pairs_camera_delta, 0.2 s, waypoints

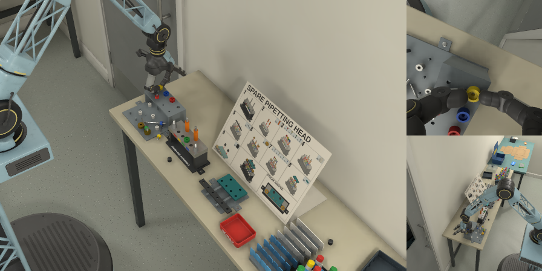R -172 -192 2164, 0 69 72, 56 -60 57, 14, tips 0 -21 156, 30 119 162, 0 16 158, -30 118 163. Base. Camera 1509, 0 -69 -72

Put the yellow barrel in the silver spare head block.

position x=+0 y=-27 z=-28 rotation rx=-0.4 ry=-0.1 rz=+0.1 grip=-14 thumb thumb_x=+0 thumb_y=+15 thumb_z=-7 index index_x=+0 index_y=-13 index_z=+9 middle middle_x=+0 middle_y=-24 middle_z=-14 ring ring_x=+0 ring_y=-12 ring_z=+8
